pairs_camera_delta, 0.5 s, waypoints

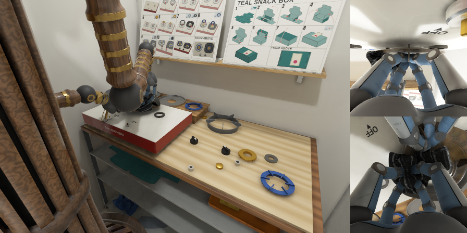R -179 -89 1027, -11 88 45, 23 -42 88, 19, tips 0 -21 176, 22 -5 176, 5 17 176, -18 2 175. L -271 -68 1028, 43 10 90, -79 53 31, 1, tips 0 12 174, 9 -1 179, -1 -9 178, -9 2 179. Base. Camera 1362, -1 -88 -47

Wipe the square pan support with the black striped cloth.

R: position x=+0 y=+1 z=+5 rotation rx=-3.7 ry=+0.3 rz=-0.6 grip=-15 thumb thumb_x=+0 thumb_y=+32 thumb_z=-24 index index_x=-47 index_y=+6 index_z=-39 middle middle_x=-5 middle_y=-44 middle_z=-40 ring ring_x=+43 ring_y=-2 ring_z=-39 | L: position x=-2 y=+4 z=+1 rotation rx=-0.5 ry=-0.3 rz=+0.3 grip=-1 thumb thumb_x=+0 thumb_y=-27 thumb_z=-22 index index_x=-51 index_y=+0 index_z=-52 middle middle_x=+1 middle_y=+49 middle_z=-51 ring ring_x=+51 ring_y=-1 ring_z=-52 | base forward=+0 left=+0 turn_left=+0.0
